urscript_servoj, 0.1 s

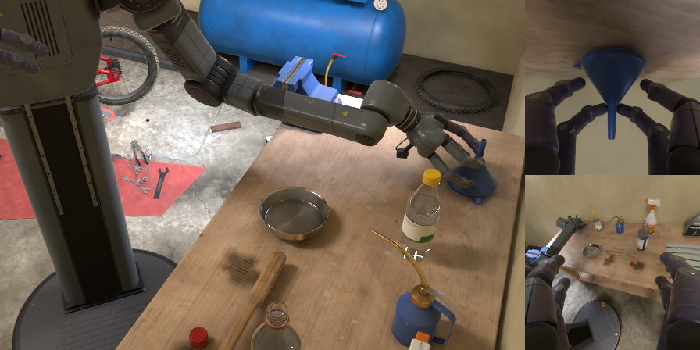R joints 35 41 -7 138 -91 89 -83, 408 -17 452, 30 75 -58, 88 -46 -13, 151, tips 22 -87 176, 22 87 176, -22 87 176, -22 -87 176. L joints -18 23 43 94 1 -42 -57, 407 894 64, 45 73 -52, -85 52 0, 88, tips 22 54 176, 22 -53 176, -22 -16 170, -22 16 170. Torso joints 739. Camera 1185 78 891, -71 27 -65, 35 94 0
servoj([0.6135, 0.7083, -0.1187, 2.4007, -1.5959, 1.5528, -1.4417]) # right
rq_move(0) # right
set_thumb([0.022, -0.087, 0.176]) # right
set_index([0.022, 0.087, 0.176]) # right
set_middle([-0.022, 0.087, 0.176]) # right
set_ring([-0.022, -0.087, 0.176]) # right
servoj([-0.3106, 0.3962, 0.7450, 1.6460, 0.0090, -0.7350, -0.9904]) # left
rq_move(107) # left
set_thumb([0.022, 0.054, 0.176]) # left
set_index([0.022, -0.053, 0.176]) # left
set_middle([-0.022, -0.016, 0.170]) # left
set_ring([-0.022, 0.016, 0.170]) # left
set_torso([0.739])

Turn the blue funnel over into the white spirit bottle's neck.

servoj([0.6123, 0.7086, -0.1171, 2.4015, -1.5952, 1.5528, -1.4420]) # right
servoj([-0.3292, 0.4048, 0.7623, 1.6988, 0.0436, -0.7738, -0.9919]) # left
rq_move(106) # left
set_index([0.022, -0.054, 0.176]) # left
set_middle([-0.022, -0.004, 0.165]) # left
set_ring([-0.022, 0.003, 0.165]) # left
